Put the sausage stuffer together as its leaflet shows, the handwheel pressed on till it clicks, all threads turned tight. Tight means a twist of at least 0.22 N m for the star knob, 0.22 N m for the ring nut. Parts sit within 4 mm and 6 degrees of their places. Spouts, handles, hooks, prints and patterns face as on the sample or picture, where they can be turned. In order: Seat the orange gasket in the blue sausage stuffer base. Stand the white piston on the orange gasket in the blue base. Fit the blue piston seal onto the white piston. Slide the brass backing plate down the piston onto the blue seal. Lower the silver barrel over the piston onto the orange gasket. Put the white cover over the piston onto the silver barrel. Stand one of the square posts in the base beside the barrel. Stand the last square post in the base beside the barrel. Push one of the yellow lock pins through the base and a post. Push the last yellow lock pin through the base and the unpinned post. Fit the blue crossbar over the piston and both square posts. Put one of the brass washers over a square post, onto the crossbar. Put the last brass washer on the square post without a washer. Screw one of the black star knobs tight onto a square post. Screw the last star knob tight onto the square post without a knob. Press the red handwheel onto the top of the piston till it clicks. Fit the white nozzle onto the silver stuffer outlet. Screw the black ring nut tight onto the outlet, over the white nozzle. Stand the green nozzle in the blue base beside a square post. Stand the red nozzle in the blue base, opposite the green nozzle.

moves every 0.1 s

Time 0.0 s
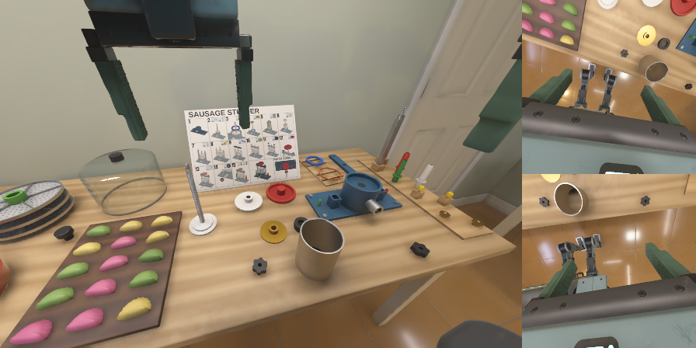C534 R567517293499600500595501532110e621482241 L480518300500600500595500531110e427492253 E481534

hold
R500498500e502501503 L500498500
R500493499e507502510 L500493499e500503506
R500488499e509499513 L501487499e501503510
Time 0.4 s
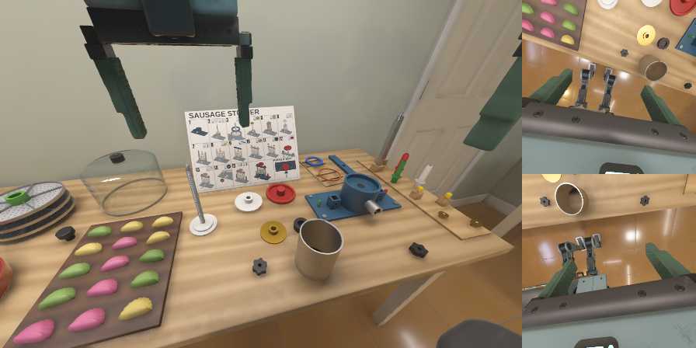C534 R567517293499600500595501532110e622485244 L480517301500600500595500531110e427494255 E481534

R501483500e508493512 L501483500e502497508
R501477500e505488510 L500478500e504488503
R500473499501500500500e502485508 L499473499e506480498
R499476500e501484505 L500475499e505479496
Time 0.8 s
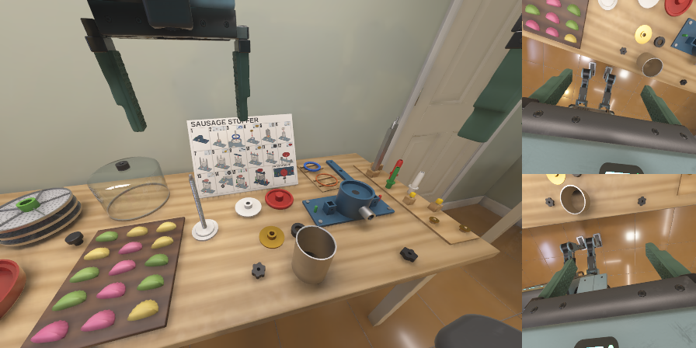C534 R566515295499600501595500532110e623489250 L480515303500600500595500531110e428498258 E481534

R500479500e501484504 L500479500501500500500e503480497
R500480500e501483503 L500481501e503480497
R500480500e501482502 L500479500e503479496
R500481500e501482502 L500480499e503480497
